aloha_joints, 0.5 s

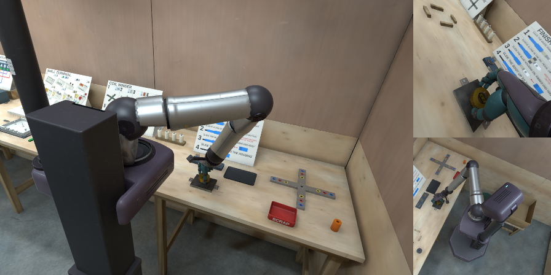R joints 59 83 33 104 -40 -7 -48, 460 -85 46, -1 2 -100, 84 55 0, 57, tips 15 10 124, 24 83 125, 6 83 126, -10 40 66, -21 39 59. Torso joints 905. Base. Camera -402 -387 786, 82 28 -50, 36 -93 7
[1.031, 1.443, 0.579, 1.808, -0.690, -0.117, -0.836, 0.60, 0.015, 0.010, 0.124, 0.024, 0.083, 0.125, 0.006, 0.083, 0.126, -0.010, 0.040, 0.066, -0.021, 0.039, 0.059, 0.905, 0.000, 0.000, 0.000]

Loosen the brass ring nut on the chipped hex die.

[0.635, 1.396, 0.463, 1.959, 0.480, -0.953, -0.531, 0.60, 0.015, 0.010, 0.124, 0.024, 0.083, 0.125, 0.006, 0.083, 0.126, -0.010, 0.040, 0.066, -0.021, 0.040, 0.060, 0.907, 0.000, 0.000, 0.000]
